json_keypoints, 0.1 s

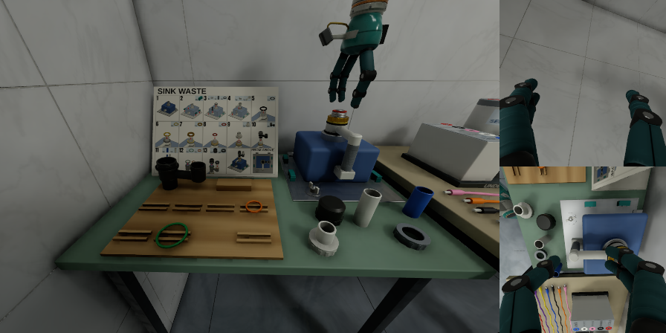R 460 -438 238, 0 -2 -100, 89 -45 1, 67, tips 0 -43 146, 12 41 147, -12 42 147. L 357 34 901, 91 40 -10, 0 -23 -97, 126, tips 0 75 145, 12 -74 147, -12 -74 147. Base. Head -27 29. Camera 186 -41 283, 78 -40 -48, -46 -89 0
{"right": {"points": [459.0, -435.7, 358.1, 420.7, -418.5, 237.5, 498.3, -457.9, 238.7], "thumb": [0.0, -42.7, 145.9], "index": [11.5, 41.3, 146.6], "middle": [-11.5, 41.5, 146.7]}, "left": {"points": [247.3, -13.4, 912.8, 356.6, 17.9, 830.2, 357.0, 50.8, 972.6], "thumb": [0.0, 75.1, 145.4], "index": [11.5, -74.1, 146.5], "middle": [-11.5, -74.1, 146.5]}, "base": [0.0, 0.0, 0.000], "head": [-0.474, 0.498]}

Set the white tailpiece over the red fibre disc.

{"right": {"points": [429.1, -400.7, 331.5, 387.3, -388.9, 211.4, 470.8, -415.9, 211.7], "thumb": [0.0, -43.1, 145.9], "index": [11.5, 41.7, 146.7], "middle": [-11.5, 41.9, 146.7]}, "left": {"points": [247.4, -13.6, 912.8, 356.7, 17.7, 830.2, 357.2, 50.5, 972.6]}, "base": [-0.1, 0.0, 0.000]}
